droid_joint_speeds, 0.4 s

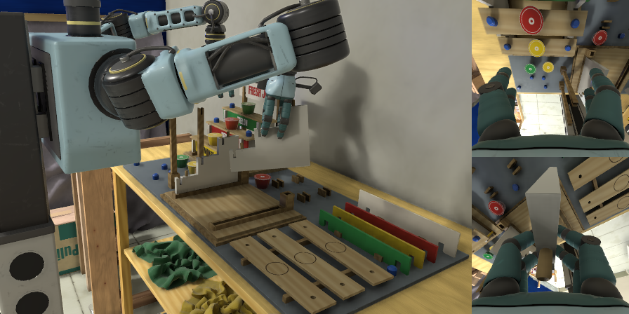R joints 115 37 -105 101 -63 87 5, 436 -110 229, -11 6 -99, -56 -83 1, 4, tips 19 -10 130, 19 11 131, -19 10 131, -19 -11 131. L joints 111 51 -95 97 -75 100 -43, 479 232 269, 0 0 -100, 0 -100 0, 112, tips 19 66 131, 19 -66 131, -19 -66 131, -19 66 131. Torso joints 675. Base. Camera -164 -862 477, 53 79 -31, 84 -55 3

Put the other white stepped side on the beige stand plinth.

[-0.31, 0.20, -0.08, 0.37, -0.18, -0.15, -0.84, 1.00, 0.000, 0.000, 0.000, 0.000, 0.000, 0.000, 0.000, 0.000, 0.000, 0.000, 0.000, 0.000, 0.00, 0.00, 0.00, 0.00, 0.00, 0.00, 0.00, 0.00, 0.000, 0.000, 0.000, 0.000, 0.000, 0.000, 0.000, 0.000, 0.000, 0.000, 0.000, 0.000, 0.000, 0.000, 0.000, 0.000]
